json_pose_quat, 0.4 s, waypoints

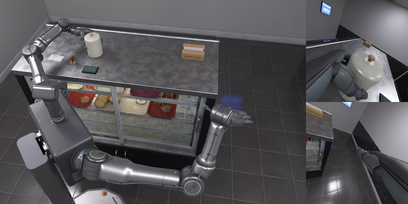R 692 -461 175, 1 1 -100, 99 10 1, 34, tips 66 124 88, 32 169 118, 5 183 121, -21 173 115, -47 147 101. L 529 649 86, -1 -87 -50, -100 1 1, 99, tips 17 1 149, 25 -115 149, 4 -116 149, -15 -113 145, -33 -112 128. Camera -34 -895 1218, 38 55 -74, 82 -58 -1
{"right": {"position": [0.692, -0.461, 0.175], "rotation": [0.002, -0.671, -0.742, -0.008], "gripper": 0.034, "thumb": [0.066, 0.124, 0.088], "index": [0.032, 0.169, 0.118], "middle": [0.005, 0.183, 0.121], "ring": [-0.021, 0.173, 0.115], "little": [-0.047, 0.147, 0.101]}, "left": {"position": [0.529, 0.649, 0.086], "rotation": [0.357, 0.612, -0.613, 0.351], "gripper": 0.099, "thumb": [0.017, 0.001, 0.149], "index": [0.025, -0.115, 0.149], "middle": [0.004, -0.116, 0.149], "ring": [-0.015, -0.113, 0.145], "little": [-0.033, -0.112, 0.128]}}

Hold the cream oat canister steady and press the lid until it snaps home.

{"right": {"position": [0.700, -0.304, 0.166], "rotation": [0.022, -0.484, -0.873, -0.052], "thumb": [0.067, 0.123, 0.088], "index": [0.032, 0.172, 0.114]}, "left": {"position": [0.544, 0.532, 0.099], "rotation": [0.354, 0.614, -0.612, 0.351], "gripper": 0.084, "thumb": [0.019, -0.020, 0.150], "index": [0.025, -0.106, 0.150], "middle": [0.005, -0.108, 0.149], "ring": [-0.015, -0.109, 0.145]}}
